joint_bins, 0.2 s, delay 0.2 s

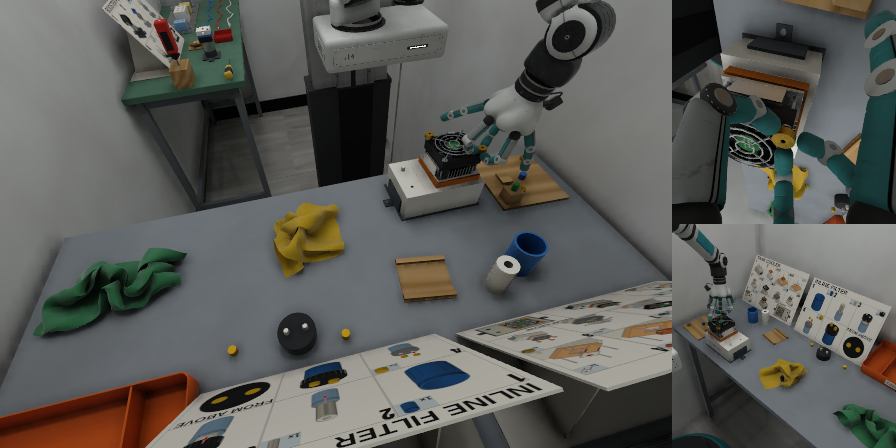R joints -23 34 104 -8 58 73, 499 159 149, -20 -21 -96, 71 -71 1, 23, tips 0 -19 131, 96 -31 141, 12 16 133, -12 16 132, -104 -34 137. Torso joints 774. Base. Camera 979 -234 578, -64 9 -76, 20 98 -6

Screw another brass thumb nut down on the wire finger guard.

129 128 127 129 129 47 39 128 128 128 129 128 127 128 128 127 128 128 128 127 128 127 128 128 128 128
